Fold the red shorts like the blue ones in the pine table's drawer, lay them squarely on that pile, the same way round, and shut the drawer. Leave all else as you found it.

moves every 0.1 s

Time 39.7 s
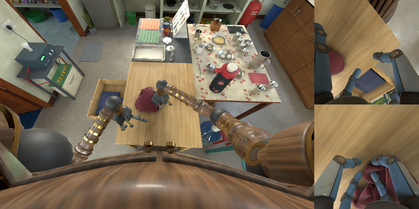C564 R504739368499600500400499505047t500466679i534500679m500533679r466500679e585657302 L439710318500600500494500400060t500540679i644500660m500460679r355500659e385664233

Rt500505500i495500500m500496501r505500500
Rt500505500i495500500m500496500r505500500
Rt500505500i495500500m500501500r505500500
Rt500505500i494500500r506500500
Rt500504498i494500497m500495498r506500497
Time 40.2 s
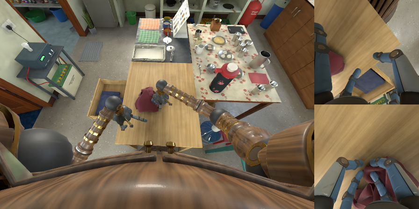C564 R504740368499600500400499505036t500474679i527500679m500530677r473500679e585657302 L439710318500600500494500400060t500540679i644500660m500460679r355500659e385664233

Rt500501500i498500500m500502502r502500500
Rt500501500i499500500m500499502r501500500
Rt500501500i498500500m500500501r502500500
Rt500509495i486500493m500489495r514500493
Rt500501499i497500499m500499500r503500499
Rt500505498i493500496m500493497r508500496
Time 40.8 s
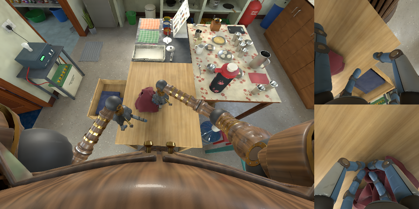C564 R504740367499600500400499505025t500479676i518500676m500523675r482500676e585657302 L439710318500600500494500400060t500540679i644500660m500460679r355500659e385664232

Rt500497504i504500504m500504504r497500504
Rt500500503i501500503m500499504r499500503
Rt500501502m500495504r499500503
Rt500505500i497500501m500494503r502500501
Rt500507497i490500496m500495497r509500496
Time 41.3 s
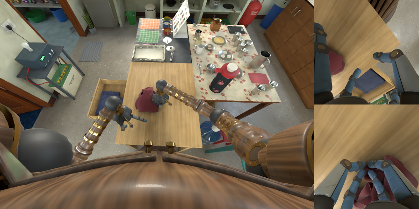C564 R503739368499600500400499505017t500482679i519499679m500519679r482499679e585657302 L439710318500600500494500400060t500540679i644500660m500460679r355500659e385664233

Rt500514492i479501488m500485490r521501488
Rt500519489i471501482m500477484r528501482
hold
Ri477501485
hold
Rm499481488
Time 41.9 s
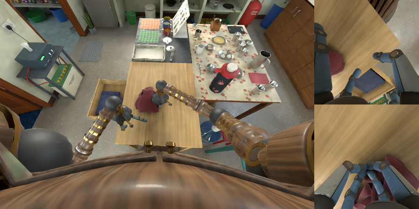C564 R504740367500600500400500505005t500490675i512498676m501515674r489499675e584657302 L439710317500600500494500400060t500540679i644500660m500460679r355500659e385664232

R502501499
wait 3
R502497499
R503494499
R503492499
R502491499
R502491499
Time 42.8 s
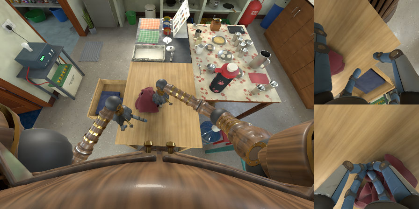C564 R504738367500600500400500505005t500490675i512498676m501515674r489499675e585657302 L439710317500600500494500400060t500540679i644500660m500460679r355500659e385664232

R502490499
R502487499
R503483499
R503481499
R503481499
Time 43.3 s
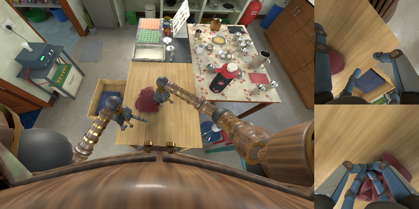C564 R505729367500600500400500505005t500490675i512498676m501515674r489499675e587656303 L439710317500600500494500400060t500540679i644500660m500460679r355500659e385664232

R503482499
R503481499e505494507
R503481499
R503481499
R502481499
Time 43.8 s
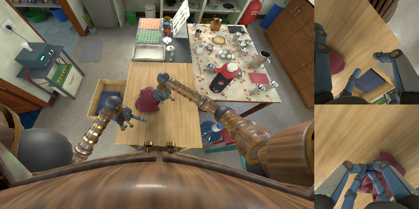C564 R506719367500600500400500505005t500490675i512498676m501515674r489499675e590653304 L439710317500600500494500400060t500540679i644500660m500460679r355500659e385664232

R503483499
R502489499
hold
hold
hold
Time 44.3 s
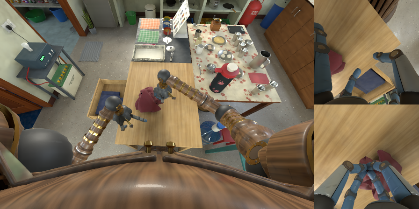C564 R507715367500600500400500505005t500490675i512498676m501515674r489499675e591653305 L439710317500600500494500400060t500540679i644500660m500460679r355500659e385664232

hold
hold
hold
hold
hold
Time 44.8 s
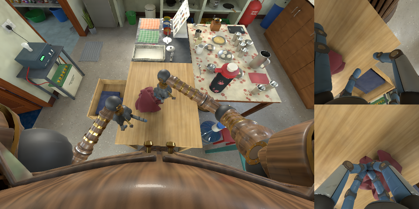C564 R507715367500600500400500505005t500490675i512498676m501515674r489499675e591653306 L439710317500600500494500400060t500540679i644500660m500460679r355500659e385664232

hold
hold
hold
hold
hold
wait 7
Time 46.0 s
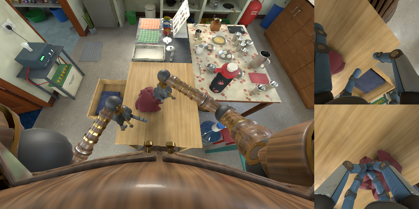C564 R507715367500600500400500505005t500490675i512498676m501515674r489499675e591653305 L439710317500600500494500400060t500540679i644500660m500460679r355500659e385664232

R501486500503500502500
R501473500505500504500
R502469500505500505500
R501470500505500505500
R501469501505500505500
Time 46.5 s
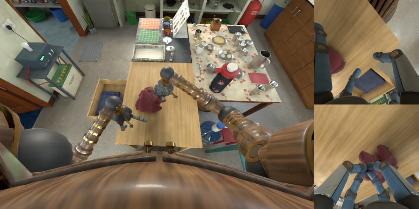C564 R507703368494599508400493504005t500490675i512498676m501515674r489499675e595652303 L439710317500600500494500400060t500540679i644500660m500460679r355500659e385664232

R501469501505500505500
R501469501506500505500e511496498
R501470500506500505500
R502470500505500505500
R501470500505499506500
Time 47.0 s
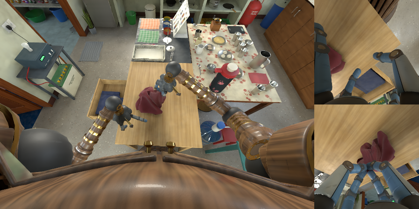C564 R507686369485597518401484503005t500490675i512498676m501515674r489499675e600651301 L439710317500600500494500400060t500540679i644500660m500460679r355500659e385664232

R501469500505499506500
R501469500505500505500
R501470499505500505500
R501470500505500505500
R502469500505500505500
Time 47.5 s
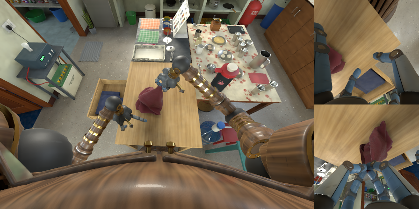C564 R507669370475593528403474501005t500490675i512498676m501515674r489499675e603650300 L439710317500600500494500400060t500540679i644500660m500460679r355500659e385664232

R502469499505500505500
R501469499506500505500
R501470499505500505500e506494504
R502470500505500504500
R501470500505500504500
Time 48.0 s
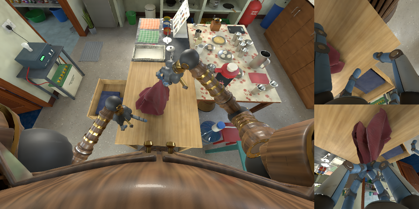C564 R507653371468587537406466498005t500490675i512498676m501515674r489499675e606648302 L439709317500600500494500400060t500540679i644500660m500460679r355500659e385664232

R501469500505500505500
R501469499505500505500
R501469499505500505500
R502469500505500505500
R502470499505500505500
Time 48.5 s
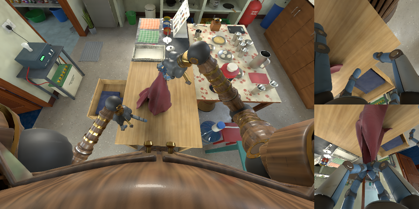C564 R507637371461581544409459495005t500490675i512498676m501515674r489499675e607645304 L439709317500600500494500400060t500540679i644500660m500460679r355500659e385664232

R502470499505500505500
R502469499506500505500
R502469499506500505500
R501470499505499505500e506491506
R502470499505499505500e506490506
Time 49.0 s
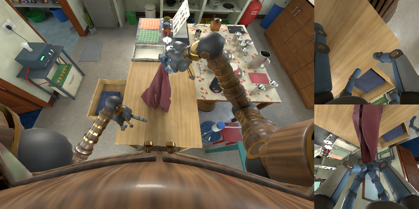C564 R508621372454573551413452490005t500490675i512498676m501515674r489499675e609641307 L439709317500600500494500400060t500540679i644500660m500460679r355500659e385664232

R502469499505500505500e504492506
R502469499505500505500e503492506
R501470499505500505500e504492506
R501470499505500505500
R502469499506500505500
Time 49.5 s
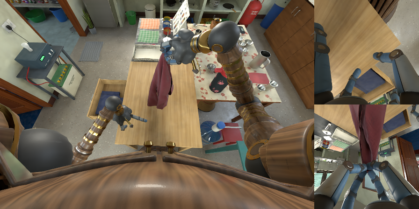C564 R509604372448564557417446486005t500490675i512498676m501515674r489499675e612635311 L439710317500600500494500400060t500540679i644500660m500460679r355500659e385664232

R502471499505500505500
R502482498503500503500
hold
hold
hold
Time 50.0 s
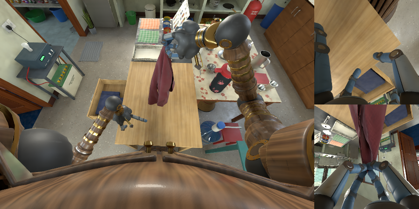C564 R509595372445558561420443483005t500490675i512498676m501515674r489499675e612633313 L439709317500600500494500400060t500540679i644500660m500460679r355500659e384664232

hold
hold
hold
R499498498
hold
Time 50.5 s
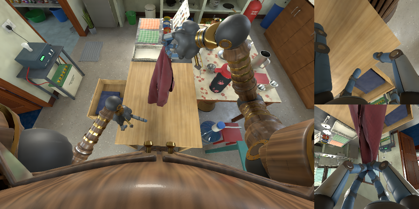C564 R509595372445558561420443482005t500490675i512498676m501515674r489499675e612633313 L439709317500600500494500400060t500540679i644500660m500460679r355500659e384664232

hold
hold
hold
hold
hold
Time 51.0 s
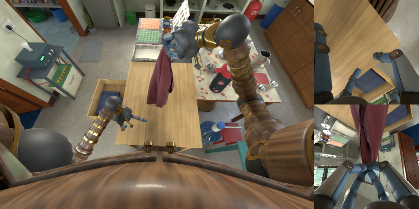C564 R509595372445558561420443482005t500490675i512498676m501515674r489499675e612633313 L439709317500600500494500400060t500540679i644500660m500460679r355500659e384664232

hold
hold
hold
hold
hold
